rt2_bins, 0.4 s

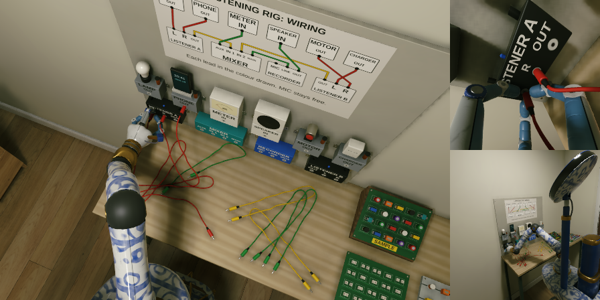R 679 282 110, 97 5 -24, -24 7 -97, 19, tips 0 -18 133, 15 8 132, -15 9 132. Base. Camera 199 -172 1282, 35 13 -93, 38 -92 1

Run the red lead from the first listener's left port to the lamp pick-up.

0 127 129 127 128 128 128 216 128 128 128 130 129 128 128 128 128 128 128 128
